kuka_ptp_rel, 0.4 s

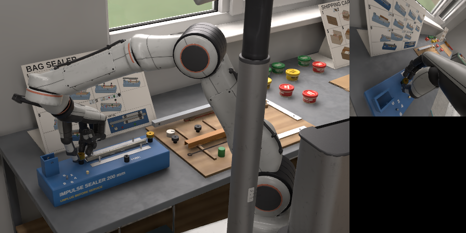R joints -48 23 93 -64 91 87, 527 327 102, -2 -1 -100, 61 -79 0, 25, tips 21 43 176, 34 89 177, 9 90 178, -14 57 90, -30 55 83. Torso joints 388. Base. Camera -729 631 887, 80 -39 -47, -43 -90 1

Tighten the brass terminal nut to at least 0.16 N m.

PTP_REL {A1 4.62, A2 -13.39, A3 17.78, A4 7.76, A5 -37.69, A6 -20.17}
GRIP(24.9)
SET_index({index_x 0.0, index_y -0.1, index_z 1.0})
SET_ring({ring_x 0.1, ring_y 0.7, ring_z 3.1})
SET_little({little_x -0.3, little_y 0.0, little_z 1.0})
